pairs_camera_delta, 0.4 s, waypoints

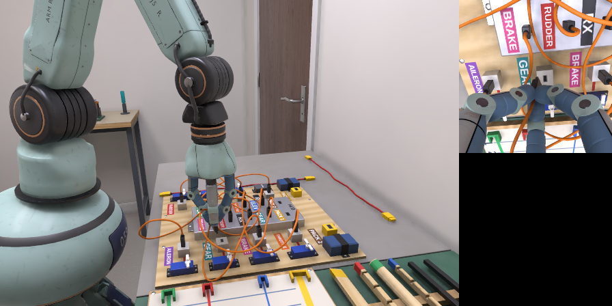R -30 119 570, 4 95 31, 90 11 -43, 0, tips 0 -9 147, 6 4 146, -7 5 147. Base. Camera 367, -4 -95 -31

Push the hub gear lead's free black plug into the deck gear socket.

position x=+0 y=+0 z=+2 rotation rx=+0.2 ry=+7.1 rz=+2.4 grip=+1 thumb thumb_x=+0 thumb_y=+4 thumb_z=-3 index index_x=-9 index_y=-6 index_z=-6 middle middle_x=+3 middle_y=-2 middle_z=-1 | base forward=+0 left=+0 turn_left=+0.0
